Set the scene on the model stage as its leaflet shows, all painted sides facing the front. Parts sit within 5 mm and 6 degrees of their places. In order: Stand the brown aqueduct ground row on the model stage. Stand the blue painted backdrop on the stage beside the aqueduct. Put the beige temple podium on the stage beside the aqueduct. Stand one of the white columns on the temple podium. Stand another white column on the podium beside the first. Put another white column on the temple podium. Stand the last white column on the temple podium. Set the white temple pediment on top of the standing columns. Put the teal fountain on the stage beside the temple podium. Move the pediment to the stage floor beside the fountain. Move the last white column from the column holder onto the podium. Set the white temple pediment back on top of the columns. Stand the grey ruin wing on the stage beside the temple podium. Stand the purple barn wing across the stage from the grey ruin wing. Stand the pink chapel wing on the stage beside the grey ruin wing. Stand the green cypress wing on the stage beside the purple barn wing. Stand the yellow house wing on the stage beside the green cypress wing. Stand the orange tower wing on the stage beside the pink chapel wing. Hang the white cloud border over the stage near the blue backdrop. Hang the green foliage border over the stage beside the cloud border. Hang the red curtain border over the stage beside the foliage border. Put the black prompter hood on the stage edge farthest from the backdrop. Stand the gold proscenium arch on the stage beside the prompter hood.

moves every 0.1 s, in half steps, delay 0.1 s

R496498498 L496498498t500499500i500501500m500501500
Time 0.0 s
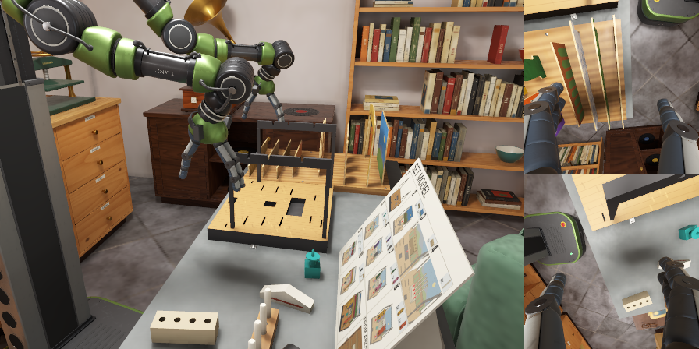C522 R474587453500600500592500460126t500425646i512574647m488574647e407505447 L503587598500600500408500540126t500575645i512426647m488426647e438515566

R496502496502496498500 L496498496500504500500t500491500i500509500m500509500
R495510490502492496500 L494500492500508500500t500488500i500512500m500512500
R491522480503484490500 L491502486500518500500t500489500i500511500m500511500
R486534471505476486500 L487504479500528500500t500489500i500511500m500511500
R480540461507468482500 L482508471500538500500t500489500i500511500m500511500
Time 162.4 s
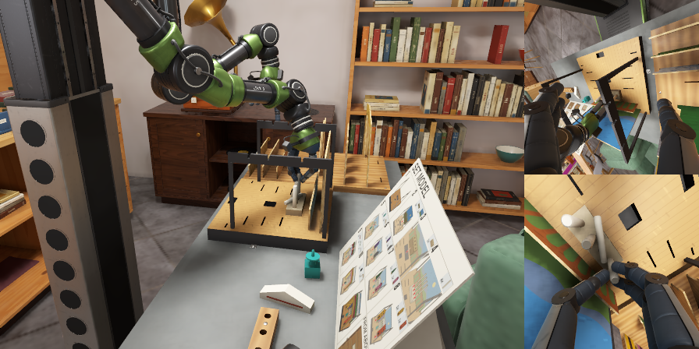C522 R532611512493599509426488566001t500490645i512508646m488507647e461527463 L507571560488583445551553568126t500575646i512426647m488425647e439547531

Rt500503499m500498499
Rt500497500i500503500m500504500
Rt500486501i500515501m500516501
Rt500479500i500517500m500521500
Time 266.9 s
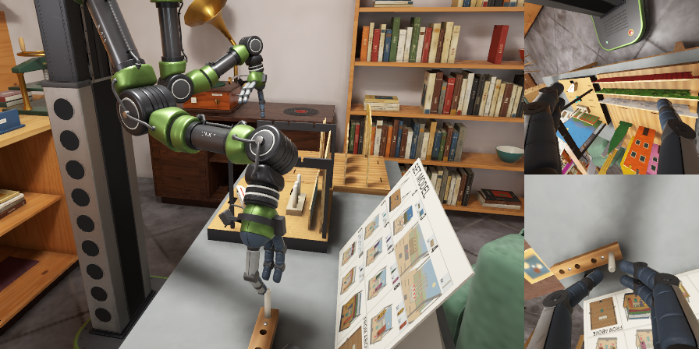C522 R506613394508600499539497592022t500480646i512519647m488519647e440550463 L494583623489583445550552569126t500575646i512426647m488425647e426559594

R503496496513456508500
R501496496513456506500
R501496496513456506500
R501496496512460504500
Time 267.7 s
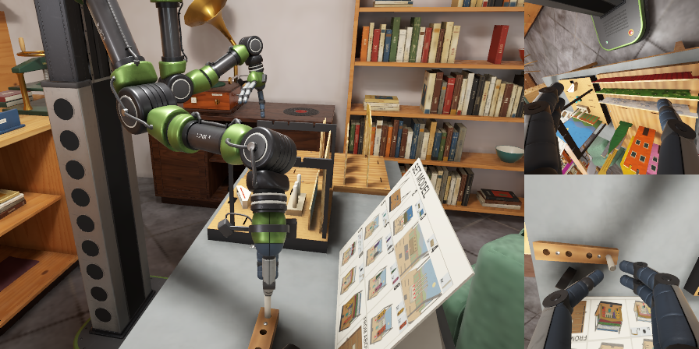C522 R507612393499599515496485599022t500480646i512519647m488519647e441548458 L494583623489583445550552569126t500575646i512426647m488425647e426559594

hold
R500498502500500500500
hold
hold
hold
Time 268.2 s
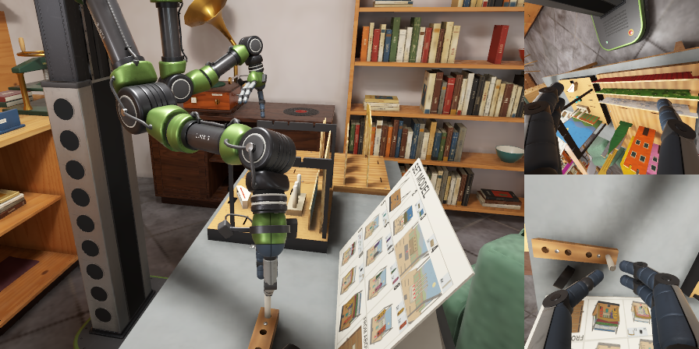C522 R507612393499599515495485599022t500480646i512519647m488519647e441547458 L494583623489583445550552569126t500575646i512426647m488425647e426559594

hold
hold
R498498502
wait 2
R498508502
R498518502
R498530502
R500534502
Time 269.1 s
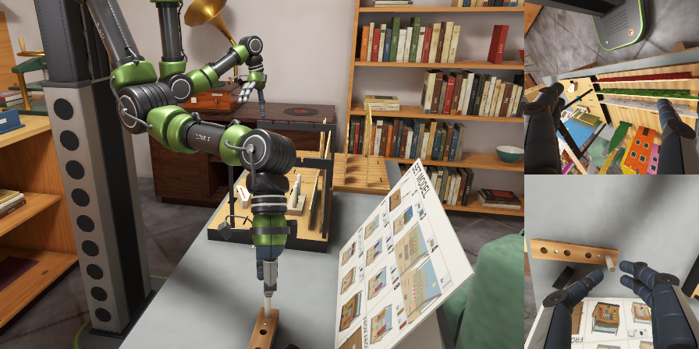C522 R507614393499599515495485599022t500480646i512519647m488519647e441547458 L494583623489583445550552569126t500575646i512426647m488425647e426559594

R498532502
R500524502
R498512502
hold
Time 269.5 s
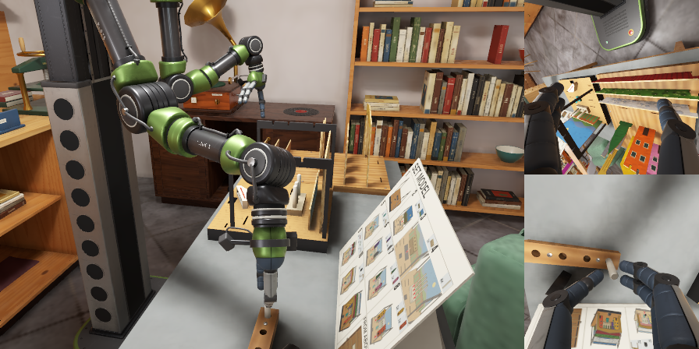C522 R507619393499599515495485599022t500480646i512519647m488519647e442547458 L494583623489583445550552569126t500575646i512426647m488425647e426559594

R498500502
hold
hold
Rt500505500i500495500m500495500
hold
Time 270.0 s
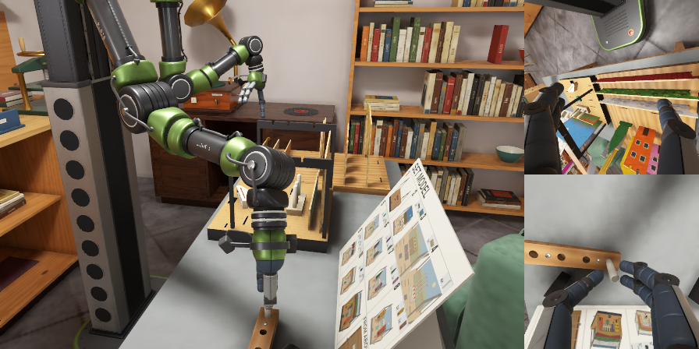C522 R507620393499599515495485599020t500481646i512518647m488518647e442547458 L494583623489583445550552569126t500575646i512426647m488425647e426559594

R498498500t500505500i500495500m500495500
Rt500505500i500495500m500495500
Rt500505500i500495500m500495500
Rt500505500i500495500m500495500
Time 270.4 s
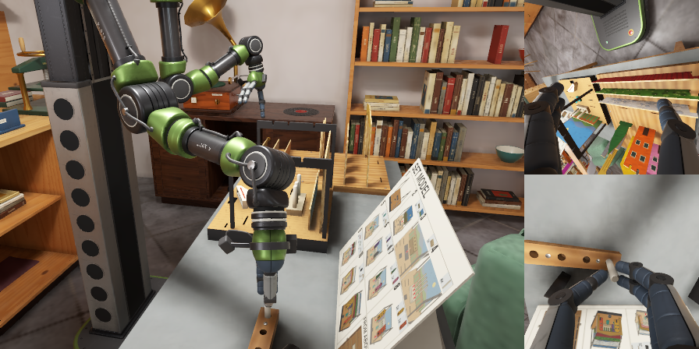C522 R507620393499599515495485599007t500487646i512512647m488512647e442547458 L494583623489583445550552569126t500575646i512426647m488425647e426559594

Rt500505500i500494500m500495500
Rt500505500i500494500m500494500
Rt500502499i500498499m500498499
Rt500503498i500498498m500498498
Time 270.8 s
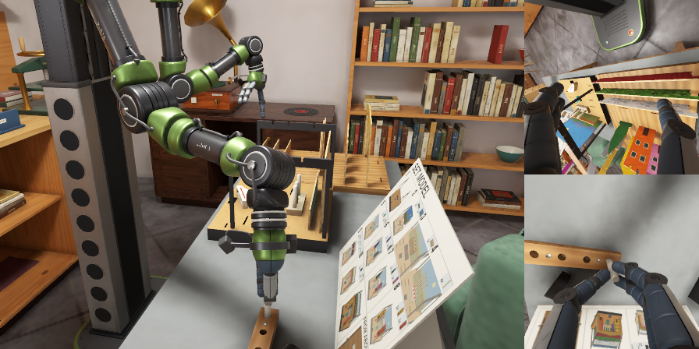C522 R507619393499599515495485599001t500490646i512508648m488509648e442547458 L494583623489583445550552569126t500575646i512426647m488425647e426559594

R498490502m500498498
R498476502
R497456506500498500500
R494438511498496498500
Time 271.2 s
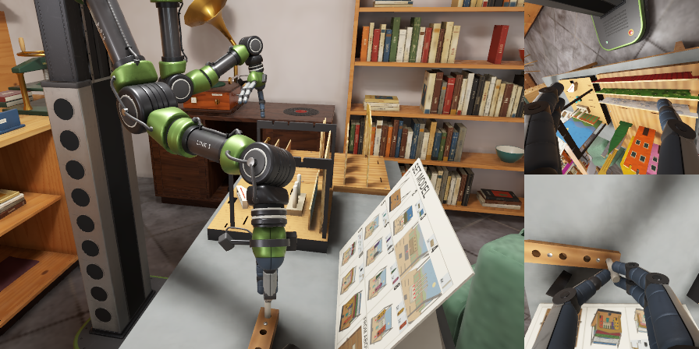C522 R507616393499599515494485599001t500491645i512509646m488509647e441547458 L494583623489583445550552569126t500575646i512426647m488425647e426559594

R483432532498492498500
R467436564497486493500
R450450595495480493500
R439462616493476493500
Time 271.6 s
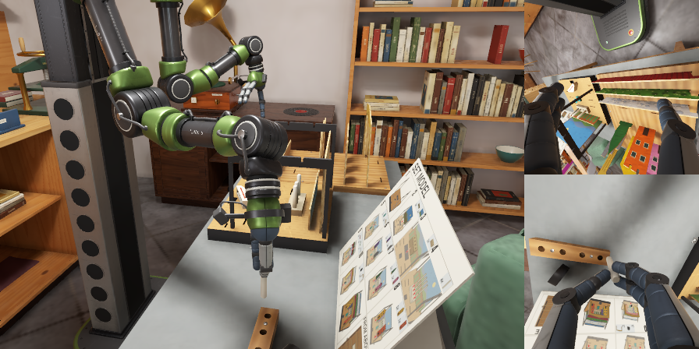C522 R503606402501599513487488598001t500491645i512509646m488509647e433553466 L494583623489583445550552569126t500575646i512426647m488425647e426559594

R435472625493476493500
R433480629495476493500
R435484629495476491500
R435486627495476493500
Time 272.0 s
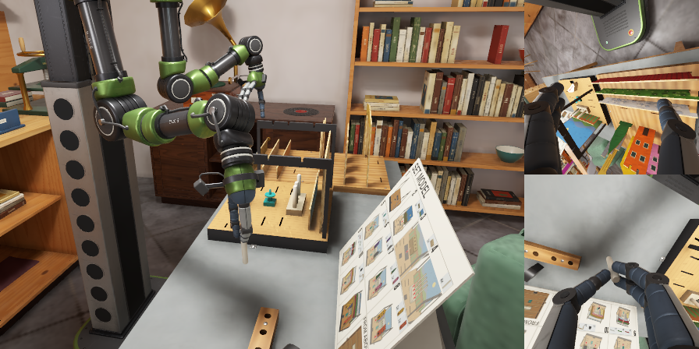C522 R492601423504600509473493596001t500491645i512509646m488509647e414559483 L494584623489583445550552569126t500575646i512426647m488425647e426559595

R435488627493476493500
R433488627493476493500
R435490629493476493500
R437488630495474493500
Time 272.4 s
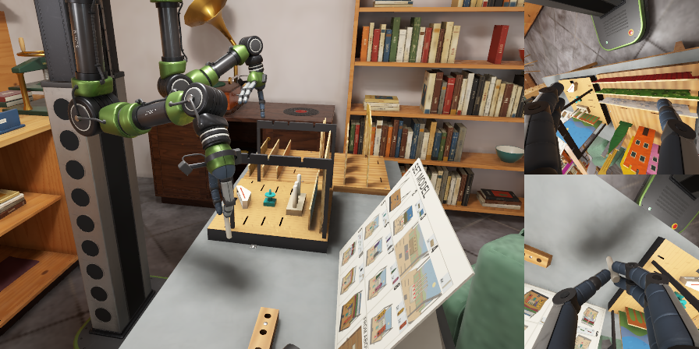C522 R481599445508600504459499591001t500491645i512509646m488509647e392558494 L494584623489583445550552569126t500575646i512426647m488425647e426559595

R441490630495474495500
R445490631495472495500
R458490633493470495500
R474490636492466497500
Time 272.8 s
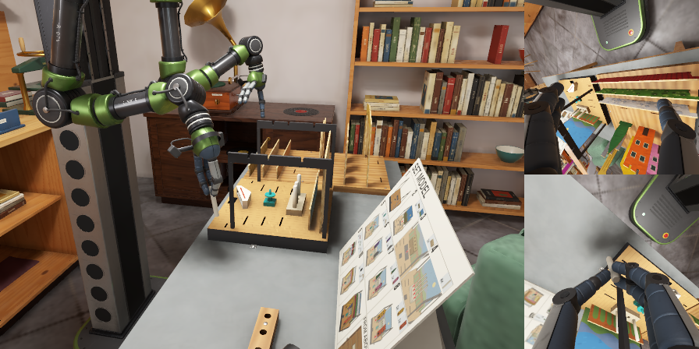C522 R472597468510599501445505583001t500491645i512509646m488509647e371552491 L494584623489583445550553569126t500575646i512426647m488425647e426559595

R503490630494460501500
R540490618495456505500
R581492598499454508500
R611494577500456512500
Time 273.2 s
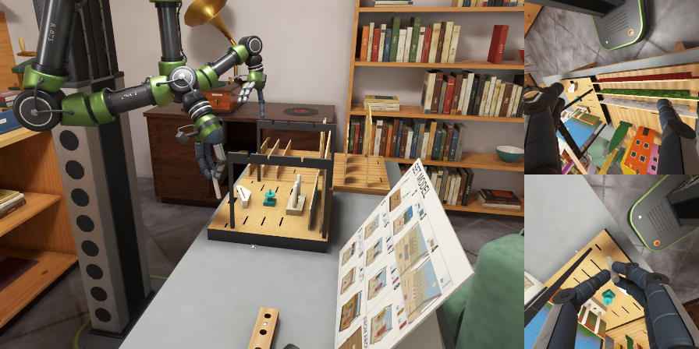C522 R476596488509600499426507567001t500491645i512509646m488509647e376554480 L494583623489583445550552569126t500575646i512426647m488425647e426559595

R629498557502456514500
R636500546502458514500
R635506540504458515500
R631516539506458515500
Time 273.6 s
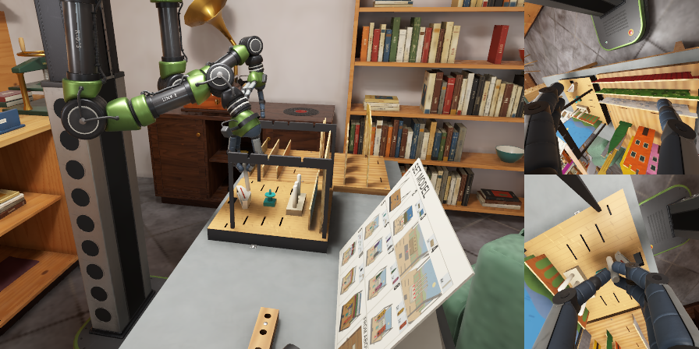C522 R499596498499600500411499546001t500491645i512509646m488509647e401559486 L494584623489583445550552569126t500575646i512426647m488425647e426559595

R615526539505460517500
R594536535506464515500
R564536531506472513500 L496498499
R539534522505480509500
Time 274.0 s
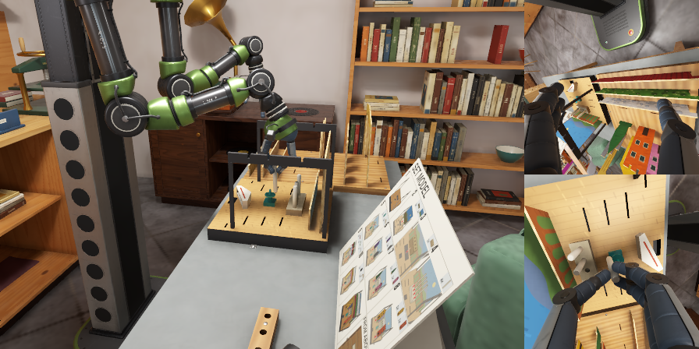C522 R516602504488599502404488525001t500491645i512509646m488509647e422558491 L495584623489583445550552569126t500575646i512426647m488425647e426559595

R520522515503488507500
R507512507
R502502502502498500500
R498500500
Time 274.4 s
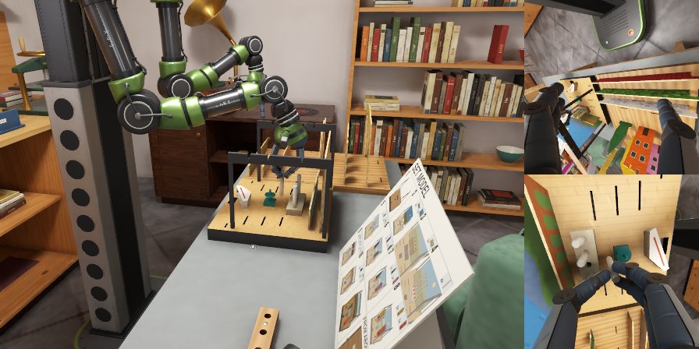C522 R519605506485599503403485520001t500491645i512509646m488509647e426557492 L494583623489583445550552569126t500575646i512426647m488425647e426559594

hold
hold
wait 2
R499500496
hold
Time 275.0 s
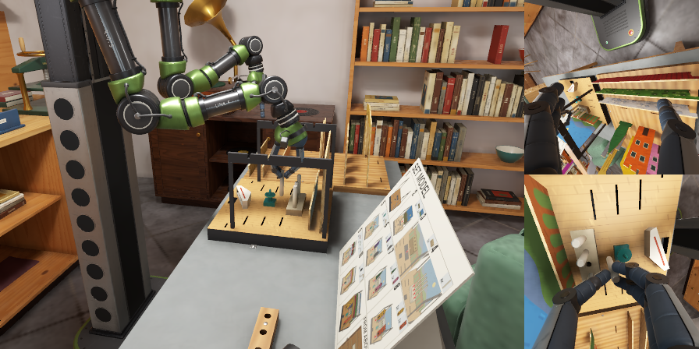C522 R519605506486599503403485520001t500491645i512509646m488509647e426557491 L494584623489583445550553569126t500575646i512426647m488425647e426559594

hold
hold
R512498500
R526498502
R546500501502500500500
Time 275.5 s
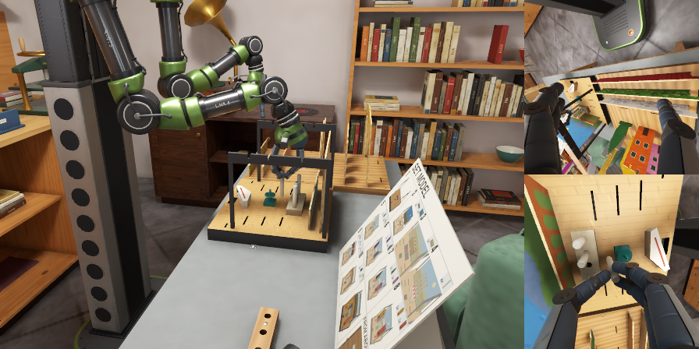C522 R520605506486599503403485520001t500491645i512509646m488509647e428557492 L494583623489583445550552569126t500575646i512426647m488425647e426559594

R555504499
R551506498502500498500
R537508498
hold
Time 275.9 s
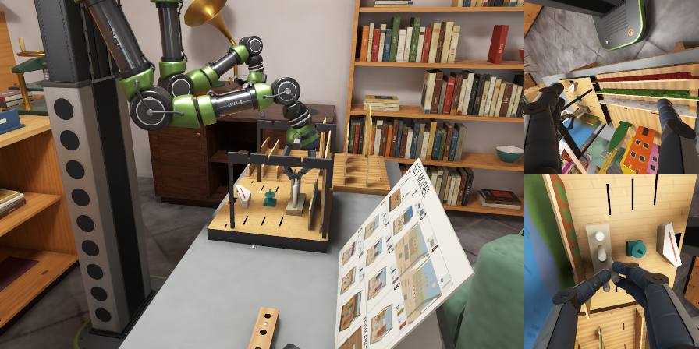C522 R529606506485599504403485520001t500491645i512509646m488509647e436554493 L494584623489583445550553569126t500575646i512426647m488425647e426559594

R504502499
hold
hold
hold
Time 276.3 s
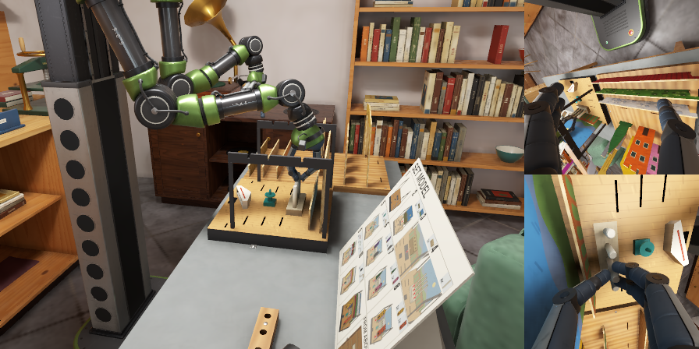C522 R531607506486599504403485520001t500491645i512509646m488509647e436554493 L494583623489583445550552569126t500575646i512426647m488425647e426559594

R498500502
R497500504
R497502504
R498502502
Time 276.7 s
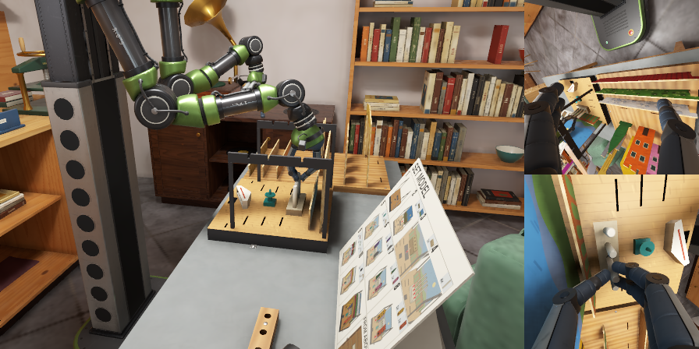C522 R531607506486599504403485520001t500491645i512509646m488509647e436554493 L494584623489583445550553569126t500575646i512426647m488425647e426559594

R498504500
R498504500
R498506498
R498508500
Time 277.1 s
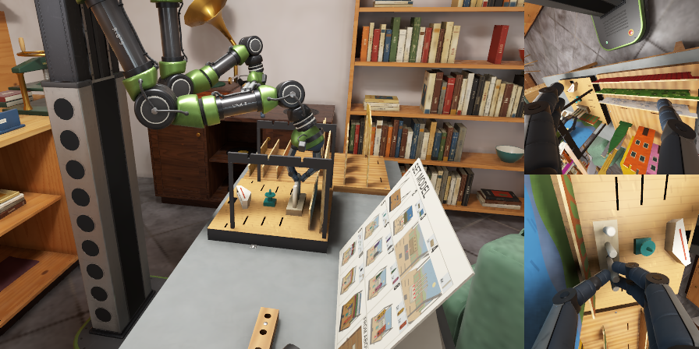C522 R531608507486599504403485520001t500491645i512509646m488509647e436554493 L494584623489583445550553569126t500575646i512426647m488425647e426559594

R498510500
R498510500
R498510498
R498508498
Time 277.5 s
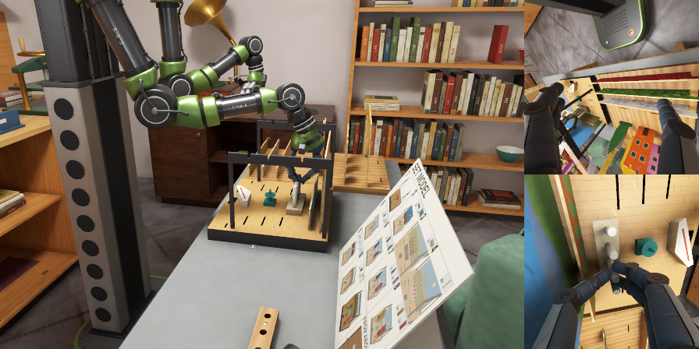C522 R531610507486599504403485520001t500491645i512509646m488509647e436554493 L494584623489583445550553569126t500575646i512426647m488425647e426559594

hold
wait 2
Rt500502499i500499499m500499499
Rt500487504i500514504m500513504
Rt500457506i500539506m500535506
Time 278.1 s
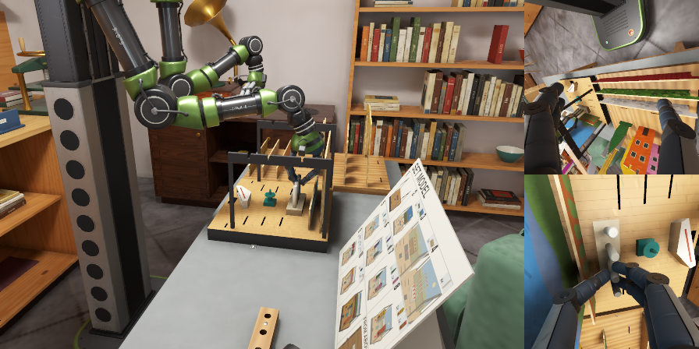C522 R531610506486599504403485520002t500490645i512509646m488509646e436554493 L494584623489583445550553569126t500575646i512426647m488425647e426559594

Rt500440501i500557501m500553502
Rt500449496m500551497
Rt500461492i500532494m500535494
Rt500460489
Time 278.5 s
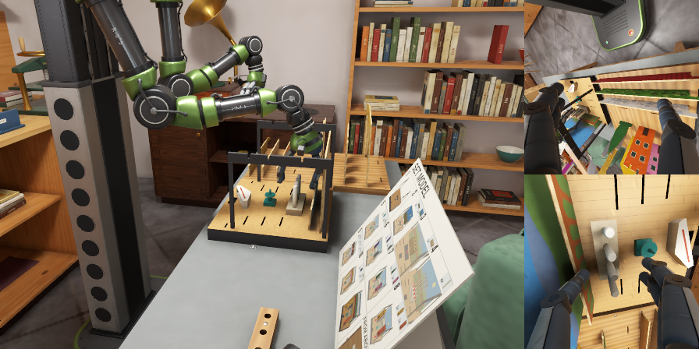C522 R529610507485599504403485520091t500454652i512563650m488563650e436554493 L494583623489583445550552569126t500575646i512426647m488425647e426559595

Rt500458486
Rt500455483
R519500495t500452479
R521498493t500450476
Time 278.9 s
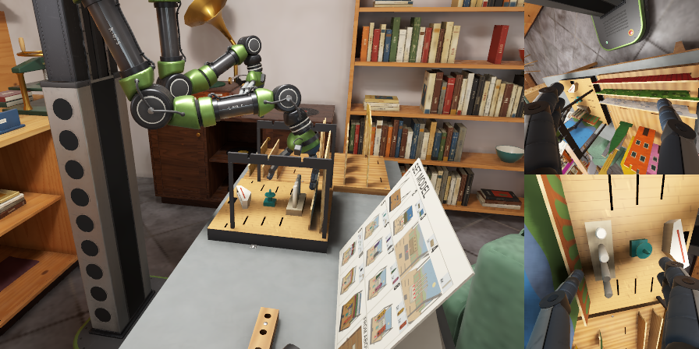C522 R528610507485599504403484520109t500447653i512573647m488573647e435554493 L493583623489583445551552569126t500575646i512426647m488425647e426559595

R525484494t500450474
R528468492t500451474
R530442491503506494500t500452474
R530420489504512490500
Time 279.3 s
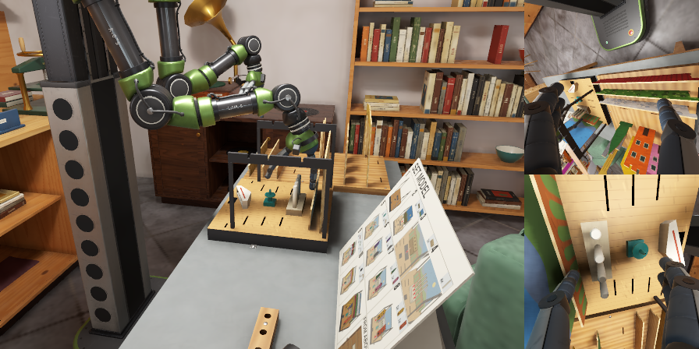C522 R526609507482598505404481519115t500442652i512573647m488574647e436554493 L493583623489583445550552569126t500575646i512426647m488425647e426559595

R519422483506522489500
R495450479509532491500t500483489
R488464474510540489500t500485490
R480480472510546489500t500487491
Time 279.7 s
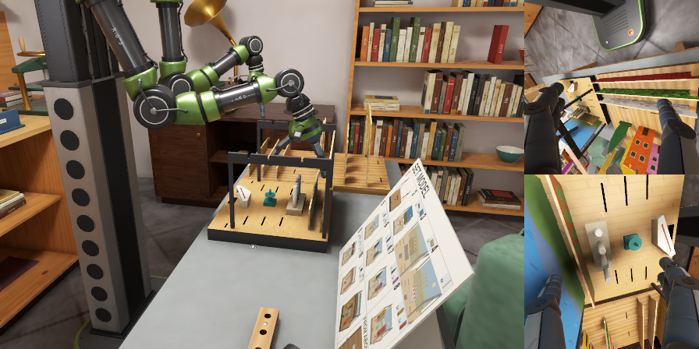C522 R528598506485598512407482531126t500419643i512574647m488574647e435555492 L494584623489583445550553569126t500575646i512426647m488425647e427559595

R474494474509548493500t500489493
R471502477509550495500t500494496
R469506481509550497500t500499500
R466510486509548497500t500508505
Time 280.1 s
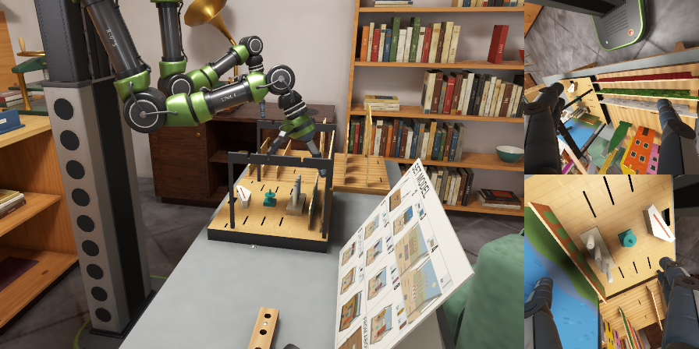C522 R524597502494598520418483555126t500409637i512574647m488574647e428557490 L495584623489583445550553569126t500575646i512426647m488425647e426559594

R465508492506548499500t500513508
R466510497506548499500t500513507
R468510499504548499500
R469512501504548499500t500505502
